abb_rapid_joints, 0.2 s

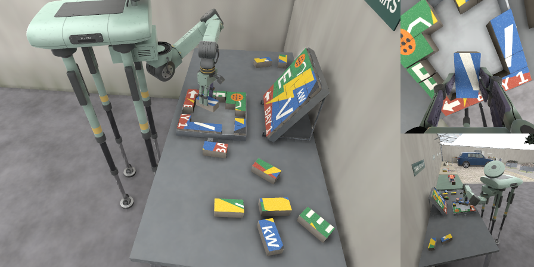R joints -36 111 63 138 57 91 -63, 436 -181 112, 0 0 -100, -69 -72 0, 51. Torso joints 571. Base. Camera 287 -1160 858, 8 70 -71, 99 -13 -2
MoveAbsJ [-36.4,110.8,63.3,137.9,56.7,91.3,-63.2], vmax, fine, tool0;
g_MoveTo 50.6;
Set_torso [570.6];
Set_base [0.0,0.0,0.0];

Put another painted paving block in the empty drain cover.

MoveAbsJ [-27.0,110.6,64.5,136.0,57.8,91.4,-86.9], vmax, fine, tool0;
g_MoveTo 42.7;
Set_base [-0.1,0.0,0.0];
